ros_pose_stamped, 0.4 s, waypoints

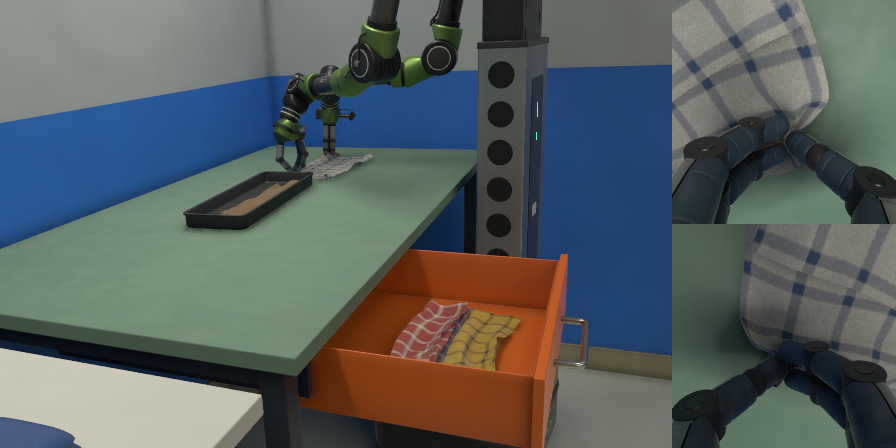R 519 -162 832, 4 7 -100, -47 88 5, 0, tips 0 -6 143, 12 4 146, -12 7 145. L 512 67 818, -6 -10 -99, 50 86 -12, 0, tips 0 10 145, 12 -5 147, -12 -4 146. Base. Camera -527 1688 1204, 47 -84 -28, -88 -47 -5
right_pose: {position: {x: 0.5189, y: -0.1620, z: 0.8318}, orientation: {x: -0.239, y: 0.970, z: 0.031, w: 0.028}}
right_gripper: {position: 0.0000}
right_thumb: {thumb_x: 0.0000, thumb_y: -0.0060, thumb_z: 0.1435}
right_index: {index_x: 0.0115, index_y: 0.0044, index_z: 0.1457}
right_middle: {middle_x: -0.0115, middle_y: 0.0065, middle_z: 0.1449}
left_pose: {position: {x: 0.5122, y: 0.0672, z: 0.8178}, orientation: {x: -0.259, y: -0.964, z: 0.056, w: 0.015}}
left_gripper: {position: 0.0000}
left_thumb: {thumb_x: 0.0000, thumb_y: 0.0103, thumb_z: 0.1452}
left_index: {index_x: 0.0115, index_y: -0.0048, index_z: 0.1470}
left_middle: {middle_x: -0.0115, middle_y: -0.0039, middle_z: 0.1465}
base: {forward: 0.0000, left: 0.0000, turn_left: 0.000}

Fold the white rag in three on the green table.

right_pose: {position: {x: 0.5179, y: -0.1621, z: 0.8331}, orientation: {x: -0.235, y: 0.971, z: 0.035, w: 0.033}}
right_thumb: {thumb_x: 0.0000, thumb_y: 0.0109, thumb_z: 0.1339}
right_index: {index_x: 0.0115, index_y: -0.0102, index_z: 0.1384}
right_middle: {middle_x: -0.0115, middle_y: -0.0053, middle_z: 0.1392}
left_pose: {position: {x: 0.5084, y: 0.0660, z: 0.8210}, orientation: {x: -0.256, y: -0.965, z: 0.045, w: -0.009}}
left_thumb: {thumb_x: 0.0000, thumb_y: -0.0111, thumb_z: 0.1345}
left_index: {index_x: 0.0115, index_y: 0.0136, index_z: 0.1381}
left_middle: {middle_x: -0.0115, middle_y: 0.0120, middle_z: 0.1386}
base: {forward: -0.0001, left: 0.0001, turn_left: 0.000}
